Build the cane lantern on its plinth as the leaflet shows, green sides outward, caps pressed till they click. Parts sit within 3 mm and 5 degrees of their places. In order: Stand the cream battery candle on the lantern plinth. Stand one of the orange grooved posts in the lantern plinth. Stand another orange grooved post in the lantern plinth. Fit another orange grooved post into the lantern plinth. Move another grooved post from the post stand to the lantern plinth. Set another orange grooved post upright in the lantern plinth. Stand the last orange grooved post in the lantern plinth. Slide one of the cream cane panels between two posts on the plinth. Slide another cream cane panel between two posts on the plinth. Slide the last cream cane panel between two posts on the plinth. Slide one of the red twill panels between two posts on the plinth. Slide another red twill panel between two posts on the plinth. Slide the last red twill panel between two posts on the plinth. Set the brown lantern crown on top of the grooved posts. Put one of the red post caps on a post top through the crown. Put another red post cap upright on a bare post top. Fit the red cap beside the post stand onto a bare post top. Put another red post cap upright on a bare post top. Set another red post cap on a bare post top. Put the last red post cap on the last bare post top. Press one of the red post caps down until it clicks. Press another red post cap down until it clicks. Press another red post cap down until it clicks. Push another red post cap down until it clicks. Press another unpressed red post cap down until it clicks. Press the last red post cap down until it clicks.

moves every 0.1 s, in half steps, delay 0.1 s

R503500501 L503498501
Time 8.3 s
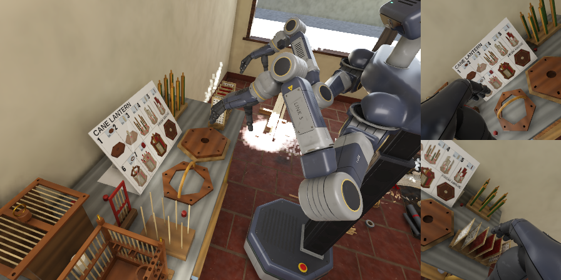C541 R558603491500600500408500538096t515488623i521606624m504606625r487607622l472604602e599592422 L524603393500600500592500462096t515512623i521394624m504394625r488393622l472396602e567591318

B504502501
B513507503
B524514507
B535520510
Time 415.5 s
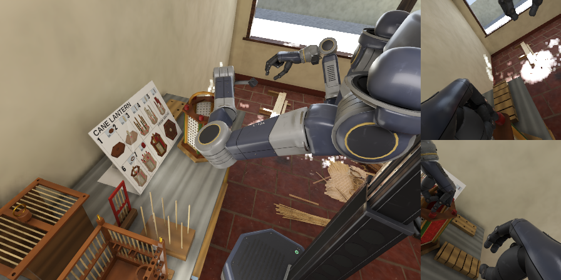C541 R578602490465593513413463533027t515526624i524567626m507567625r490540566l479539560e635622431 L529624462512597519488520403000t521456580i518454624m506456574r490460566l477462560e510591352

L499532494
hold
L499520494
L499496494e493486503
L498462496496498502500i499494502e485472506
L502418499500496500500
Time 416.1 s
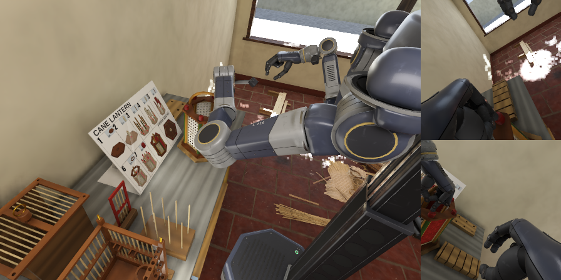C541 R578602490465593513413463533027t515526624i524567626m507567625r490540566l479539560e635622431 L529624462511598517487518402000t521456580i517453624m506456574r490460566l477462560e509590352

L495402474501492502500i500499500
L482412436503488501500i500502499
L466438404503484501500e471500421
L455466384503482501500e480516398
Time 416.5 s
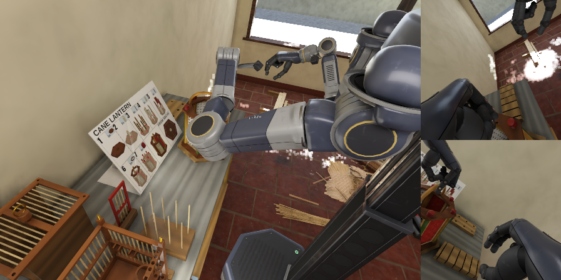C541 R578602490465593513413463533027t515526624i524567626m507567625r490540566l479539560e635622431 L527606456510598518493519402000t521456580i517453624m506456574r490460566l477462560e504584348

L452488377505480502500e496530384
L453498374505476502500i500498501e514538379
L455500374503472503500e530542381
L456500375503470503500e546542383
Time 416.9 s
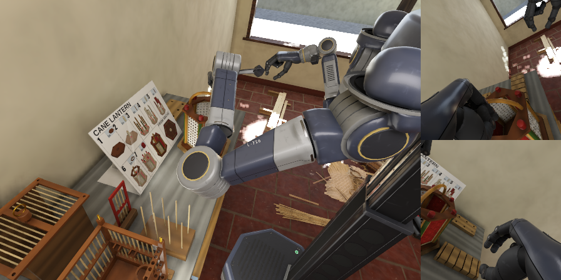C541 R577602490465593513413463533027t515526624i524567626m507567625r490540566l479539560e635622431 L517602431505597524509523403000t521456580i517454624m506456574r490460566l477462560e503590323

L456502375506468504500e561540387
L454502376504466505500
L454502376504466505500
L455502378504466505500
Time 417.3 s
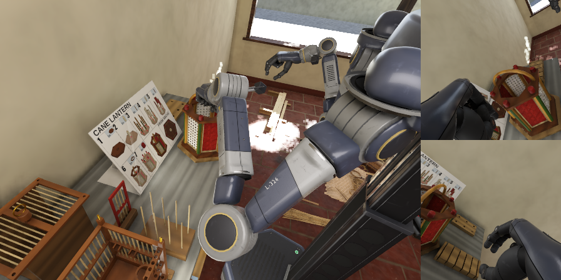C541 R578602490465593513413463533027t515526624i524567626m507567625r490540566l479539560e635622431 L505601401494596528534529410000t521456580i518452625m506456574r490460566l477462560e522602293

L457502377504468505500e609526423
L454500376502470506500e609514434
L454500376502472506500e606510448
L455502378502476506500e600504460
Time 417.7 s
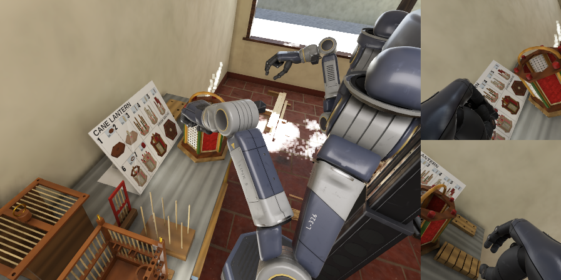C541 R578601490465593513413463533027t515526624i524567626m507567625r490540566l479539560e635622431 L495601374483594529553534422000t521456580i518452625m506456574r490460566l477462560e547606279

L458502390502480504500e581504476
L465500406499486503500e559538536
L469500422499490503500e536560580
L472502425501490502500e522546571
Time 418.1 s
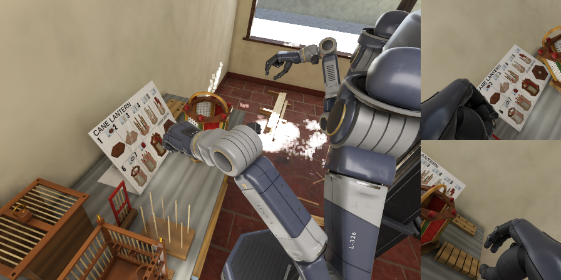C541 R578601490465593513413463533027t515526624i524567626m507567625r490540566l479539560e635622431 L486602353477593528561536430000t521456580i518452625m506456574r490460566l477462560e559610280

L472502423500490500500e505526543
L473500427498492501500e493514529
L480500443e490510522
L489500463500498500500e493506514
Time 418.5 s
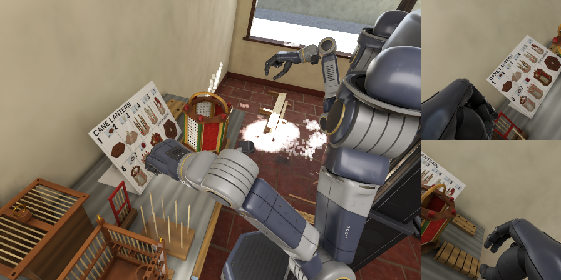C541 R578602490465593513413463533027t515526624i524567626m507567625r490540566l479539560e635622431 L479602336474593526566537434000t521456580i518452625m506456574r490460566l477462560e561618293

L496500484500498500500e496504506
Le500502500
hold
hold
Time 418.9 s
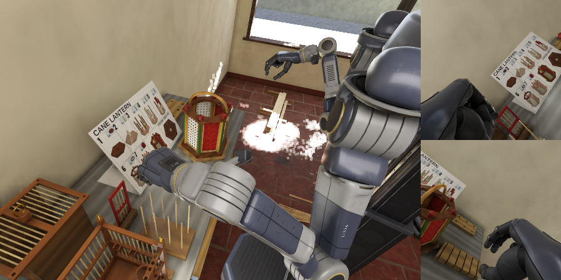C541 R577602490465593513413463533027t515526624i524567626m507567625r490540566l479539560e635622431 L478602333474593526566537435000t521456580i518452625m506456574r490460566l477462560e561618293

hold
hold
L503500501
hold
hold
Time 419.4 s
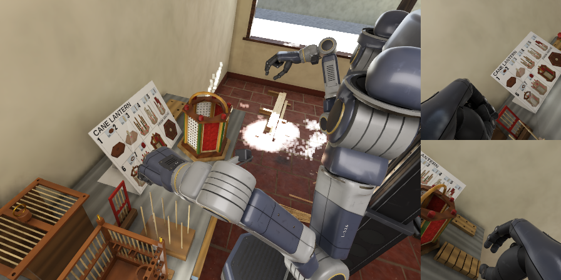C541 R578602490465593513413463533027t515526624i524567626m507567625r490540566l479539560e635622431 L478602333474593526566537435000t521456580i518452625m506456574r490460566l477462560e561618294

hold
Lt500500501i499498500
Lt500500511i499486503m500500508r500501503
Lt497514534i499468504m499494527r500502519l501502510
Lt494540542i502451501m498467545r498480547l500494534
Lt495551530i503456498m498443540r497445551l496464547
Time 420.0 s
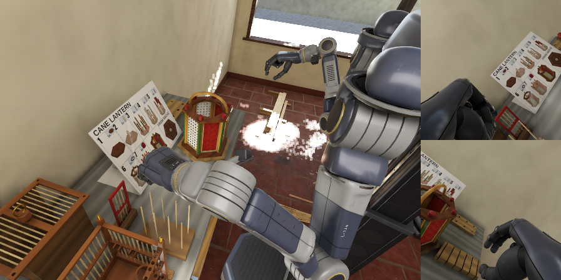C541 R578602490465593513413463533027t515526624i524567626m507567625r490540566l479539560e635622431 L478602333474593526566537435002t519461605i516434629m506454594r490463579l478464567e561618294

Lt497540510i504473496m499446521r498433531l493440532
Lt499521498i503487497l495444507
Lt500508498i502492498r500485498l498470494
Lt500504499m501497500r500495499l500488494
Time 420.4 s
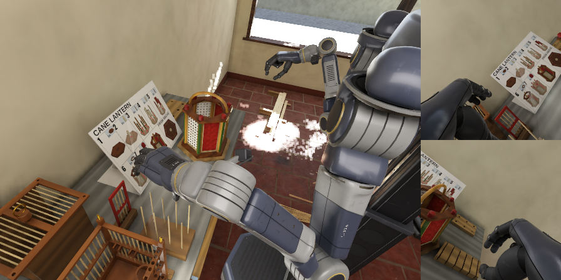C541 R578602490465593513413463533027t515526624i524567626m507567625r490540566l479539560e635622431 L478602333474593526566537435096t515509624i521399626m503396626r488396622l472403606e561618294

Ll500495497
hold
hold
hold
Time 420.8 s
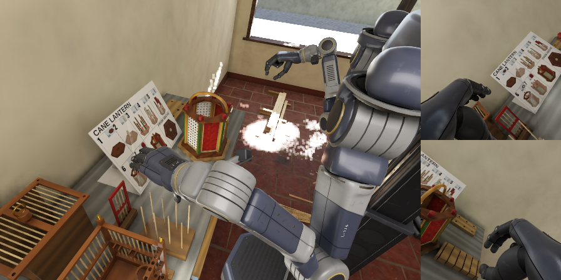C541 R578602490465593513413463533027t515526624i524567626m507567625r490540566l479539560e635622431 L478602333474593526566537435096t515512623i521396625m504394626r487393622l472398604e561618294

hold
hold
hold
hold
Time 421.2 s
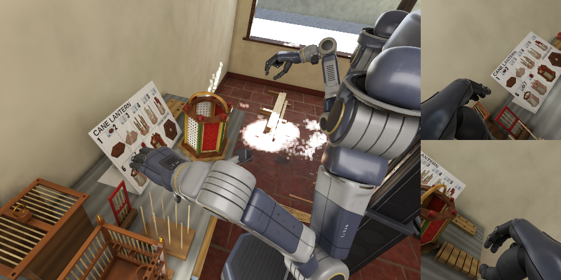C541 R578602490465593513413463533027t515526624i524567626m507567625r490540566l479539560e635622431 L478602333474593526566537435096t515512623i521396625m504394626r487393622l472398604e561618294

done
